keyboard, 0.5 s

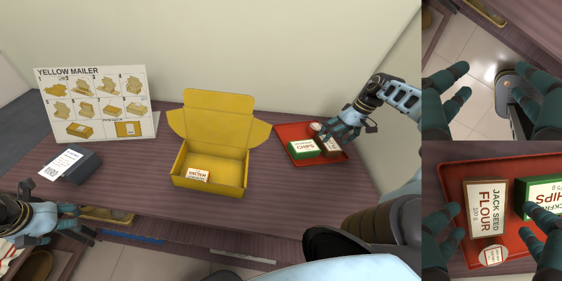R 478 498 473, -20 98 -3, -98 -20 -7, 73, tips 18 -45 131, 19 44 131, -19 44 131, -19 -44 131. L -377 473 140, -9 98 19, 91 0 41, 53, tips 19 35 131, 19 -34 131, -19 -34 131, -19 34 131. Base. Camera 574, 0 74 67, 100 0 0

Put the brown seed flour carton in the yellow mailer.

R> d1 f32
